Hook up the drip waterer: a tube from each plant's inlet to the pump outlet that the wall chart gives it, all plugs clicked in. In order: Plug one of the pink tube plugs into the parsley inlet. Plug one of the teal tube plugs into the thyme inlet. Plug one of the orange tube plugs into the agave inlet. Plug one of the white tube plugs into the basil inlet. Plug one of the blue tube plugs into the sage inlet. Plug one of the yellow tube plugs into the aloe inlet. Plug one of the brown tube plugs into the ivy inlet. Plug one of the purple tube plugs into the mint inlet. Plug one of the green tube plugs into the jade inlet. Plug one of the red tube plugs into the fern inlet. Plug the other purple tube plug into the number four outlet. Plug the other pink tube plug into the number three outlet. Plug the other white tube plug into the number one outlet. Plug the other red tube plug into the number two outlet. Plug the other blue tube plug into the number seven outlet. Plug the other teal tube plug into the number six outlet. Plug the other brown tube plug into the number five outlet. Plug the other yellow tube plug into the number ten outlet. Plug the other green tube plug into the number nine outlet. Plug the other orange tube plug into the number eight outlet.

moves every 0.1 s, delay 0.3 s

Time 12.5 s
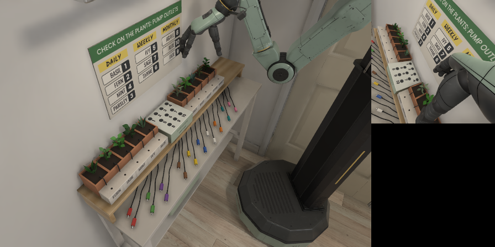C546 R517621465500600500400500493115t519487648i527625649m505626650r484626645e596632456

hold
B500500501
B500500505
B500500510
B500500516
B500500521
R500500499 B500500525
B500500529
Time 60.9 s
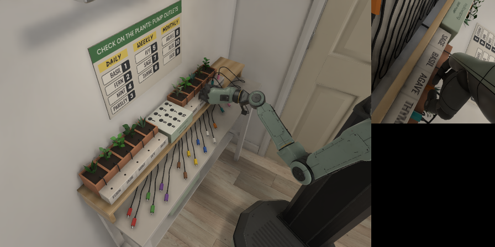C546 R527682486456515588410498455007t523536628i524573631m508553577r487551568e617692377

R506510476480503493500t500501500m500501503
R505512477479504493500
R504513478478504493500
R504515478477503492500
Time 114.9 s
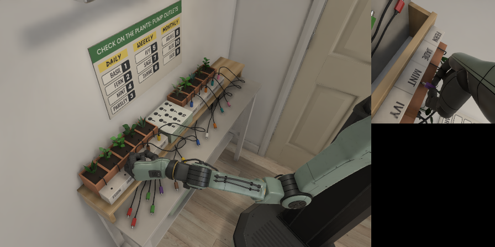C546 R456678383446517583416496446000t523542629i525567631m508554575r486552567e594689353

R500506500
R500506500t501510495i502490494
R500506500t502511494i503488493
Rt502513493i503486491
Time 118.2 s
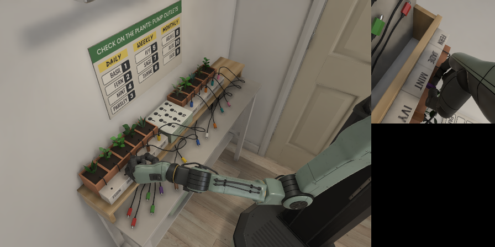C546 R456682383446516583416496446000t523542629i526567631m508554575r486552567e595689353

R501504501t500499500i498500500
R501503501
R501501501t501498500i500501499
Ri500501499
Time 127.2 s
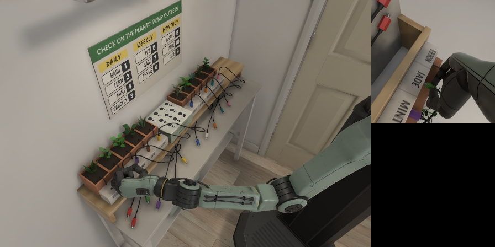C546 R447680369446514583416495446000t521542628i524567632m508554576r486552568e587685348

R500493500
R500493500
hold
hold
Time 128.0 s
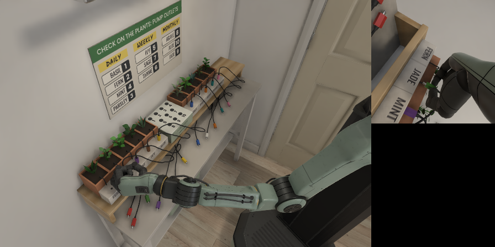C546 R447678369446514583416495446000t522542629i524567631m508554576r486552568e586685348

R498502500499500497500
R498504500499500497500
R499505500499500498500
R500506500
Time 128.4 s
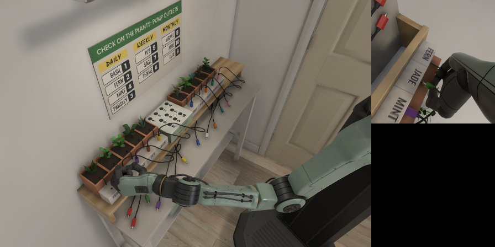C546 R446679369446517583416497446000t522542629i524567631m508554576r486552568e585685348

R500506500
R501507500
R501507500
hold
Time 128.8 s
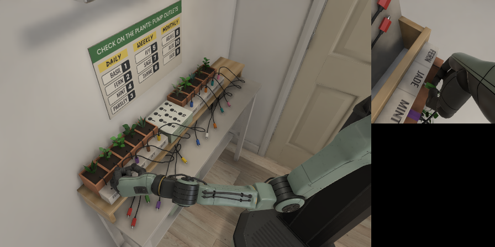C546 R446680369447519583416499446000t522542629i524567631m508554576r486552568e585684348

hold
hold
hold
R500505500501500500500
R501506500502500501500
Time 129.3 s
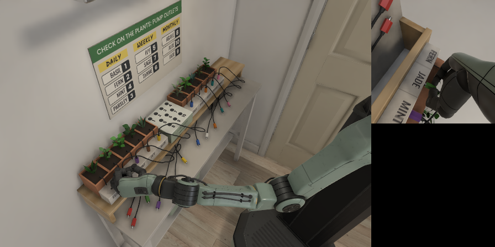C546 R446681369447519582416498446000t522542629i524567631m508554576r486552568e585685348

R501507499502500501500
R501508499503500501500
R501509500
R501510500
R500512500
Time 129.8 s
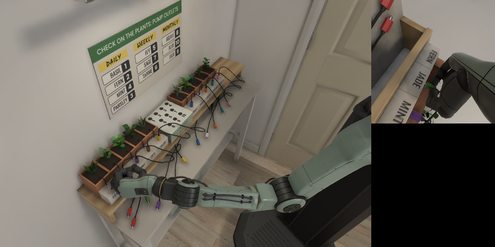C546 R446681369446516583416498446000t522542629i524567631m508554576r486552568e585685348

R500512501
R500511501
R501510500t506517492i505481486
hold
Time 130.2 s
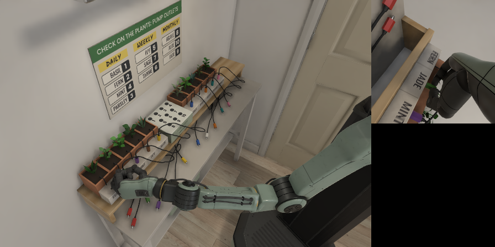C546 R446682368446514583416498446000t521542629i524567631m508554576r486552568e586685348

hold
R500506500
R501503500
R501499500
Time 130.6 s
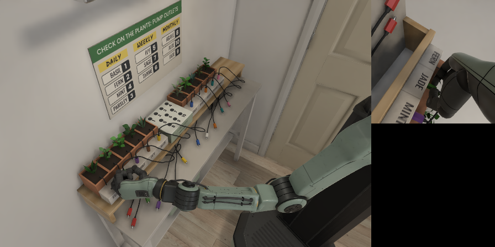C546 R446683369446514583416498446000t521542629i524567631m508554576r486552568e586685348

R500497500
R500497500
hold
R501497500500500501500
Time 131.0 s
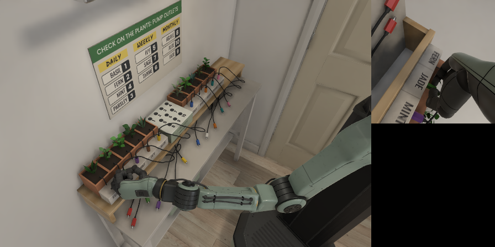C546 R446682369446515583416499446000t522542629i524567631m508554576r486552568e586685348

hold
R500498500
hold
R500501500
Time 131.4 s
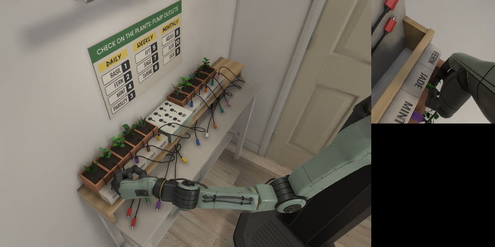C546 R446682369446515583416499446000t523542629i525566631m508554576r486552568e586685348

R500505500
R500508500
R500509500t503516492i504483488
R500508500t502508497i502492495
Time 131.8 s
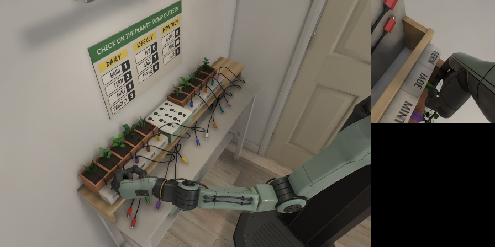C546 R446682369446514583416498446000t524541629i525566631m508554576r486552568e586685348

R500505501t501500500i500499500
R500504501t501499500i500501500
R500503501t501499500
Rt501499500i500501500
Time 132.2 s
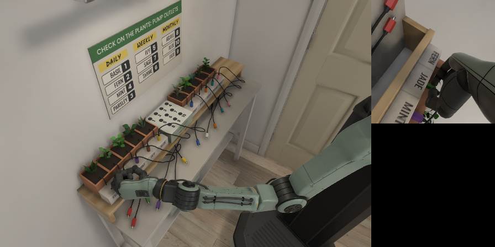C546 R446682369446514583416498446000t523542629i525567631m508554576r486552568e586685348

R501500500t500498500i499502500
R502499498t500494500i499506499m500499502r500499502
R503499496t499500500i499504499m500499506r500498505
R505498491t499499500i499504500m500498508r500498507
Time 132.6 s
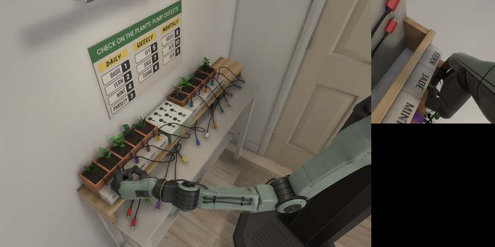C546 R446683369446514583416498446002t523540629i525568631m508554576r486552568e586685348

R508497486499501500500t499497500i499505500m500499508r500498507
R511499482496504499500t499494500i499506500m500500506r500499506
R512503478493507498500t500497500m500500505r500499504
R510510476490510497500r500500503
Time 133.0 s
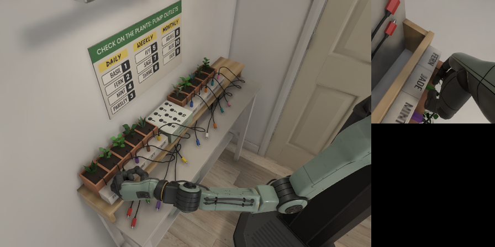C546 R448682367446514583416498446006t523538629i524573631m508553582r486550572e587686347

R507516475487513497500
R505521475484514496500
R504523475483515496500
R503525476483516495500
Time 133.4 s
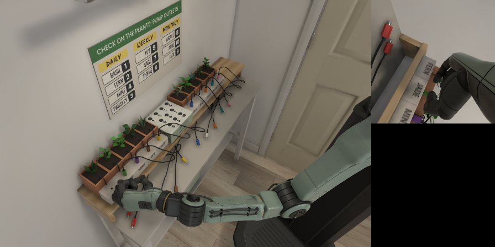C546 R453684358455524586411495455013t522534629i523579631m508552589r486548579e587685343

R502527477483516495500
R501528480483515496500
R500528483483514496500
R499527488484513496500
